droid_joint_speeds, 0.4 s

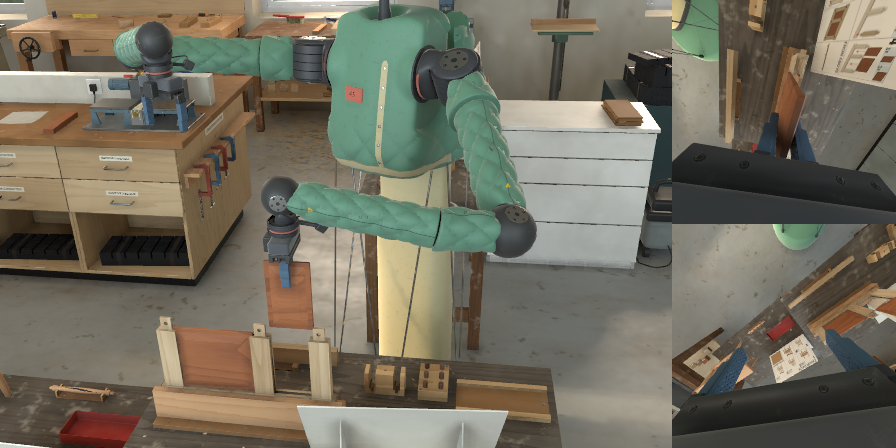R joints 97 61 -78 120 -78 103 -119, 640 -298 675, 0 0 -100, 0 100 0, 110. L joints 60 39 -63 108 70 -103 -5, 743 152 406, 0 0 -100, 91 42 0, 17. Torso joints 924. Base. Camera 1813 1067 1231, -73 -53 -44, -57 82 -4

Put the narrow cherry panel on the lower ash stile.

[0.00, 0.00, 0.00, 0.00, 0.00, 0.00, 0.00, 0.00, -0.01, -0.01, -0.02, -0.10, -0.03, 0.05, -0.11, 1.00, 0.000, 0.000, 0.000, 0.000]
